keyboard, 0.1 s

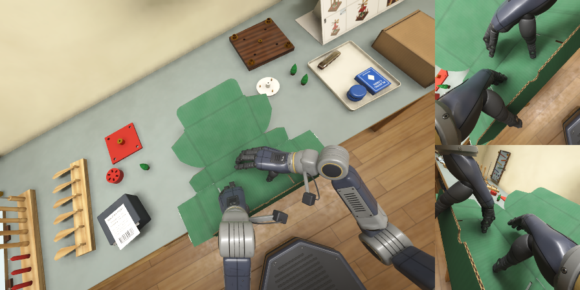R 4 645 144, -45 89 -6, -85 -41 35, 96, tips 15 -12 123, 21 106 124, 4 106 125, -13 107 122, -28 104 102. L -40 657 38, 4 98 -18, 21 -19 -96, 96, tips 15 12 123, 21 -106 124, 4 -107 124, -13 -107 122, -28 -104 102. Base. Camera 1484, -17 92 35, 98 18 0

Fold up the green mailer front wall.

R> a2 w3 L> a2 w3 x1
